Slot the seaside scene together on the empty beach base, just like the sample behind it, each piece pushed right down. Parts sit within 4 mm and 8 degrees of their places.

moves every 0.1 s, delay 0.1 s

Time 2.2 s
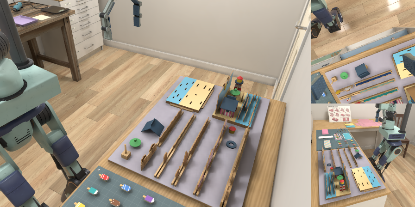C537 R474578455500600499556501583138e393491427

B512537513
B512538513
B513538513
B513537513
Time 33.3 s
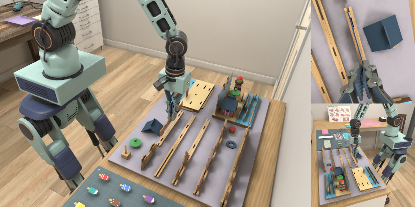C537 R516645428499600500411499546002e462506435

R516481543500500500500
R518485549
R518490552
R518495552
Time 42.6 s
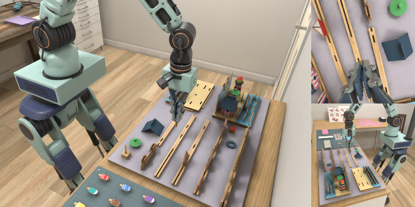C537 R518634414499600499411500546002e457504430

R502501556
R502501555
R502502555
R502503555
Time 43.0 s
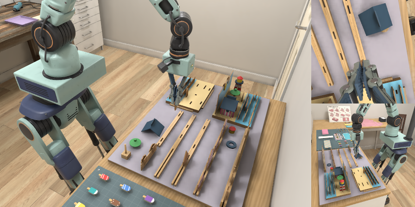C537 R519634438499600499411500546002e458502440

R502503554
R501504554
R501505549
R502507541
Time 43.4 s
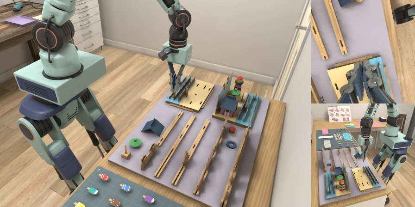C537 R520636461499600499411500546002e460502449

R501509528
R500511515
R500512507
R500513502
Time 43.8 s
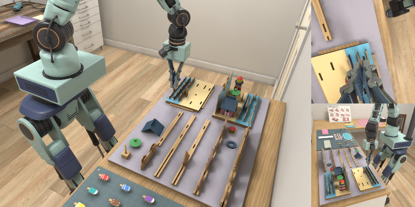C537 R520640472499600499411500546002e464504455

R500511500
R500507500
R500504500
hold
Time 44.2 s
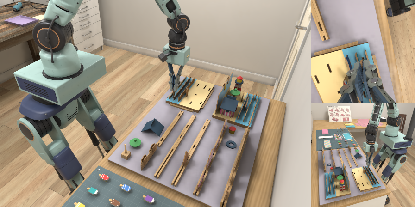C537 R520644472500600500411500546002e467506455

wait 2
R500501500
R499502499
R499503499
R500504500
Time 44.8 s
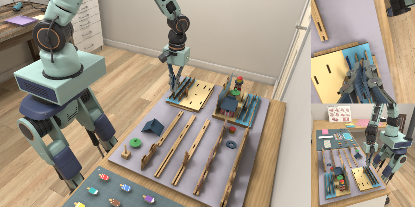C537 R520645472500600499411500546002e467507456

R501506500
R501506500
R500505500500500499500
R499505500
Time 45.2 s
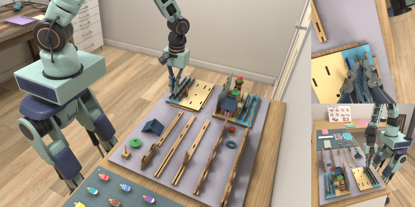C537 R520647472499600500411500546002e469508456

R499504500
R500501500
hold
hold
R500501500500500500510
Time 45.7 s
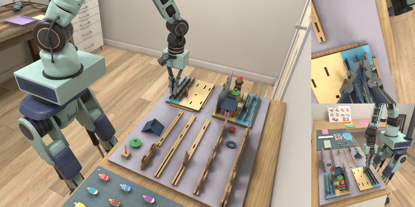C537 R520648472500600499411501546002e469508456

hold
hold
hold
R501495500
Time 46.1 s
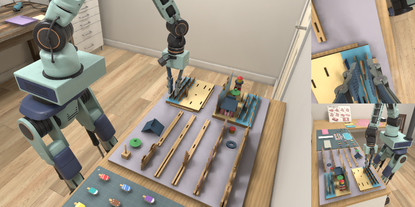C537 R520648472500600499411501546016e469508456

R501488500
R500483497
R500481492
R501482481
